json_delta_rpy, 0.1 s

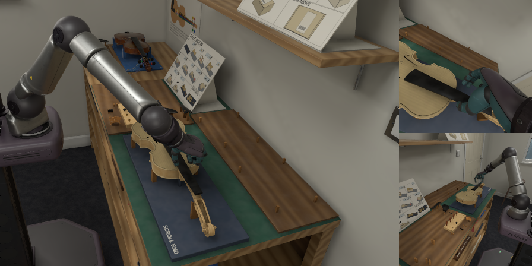R 501 -370 147, 1 26 -97, 100 0 1, 44, tips 15 17 125, 24 76 125, 7 76 125, -10 41 66, -21 39 60. Base. Camera 169 -1175 775, 36 78 -52, 92 -37 8

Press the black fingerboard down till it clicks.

{"arm": {"position": {"x": 0.1, "y": -0.3, "z": 0.5}}}
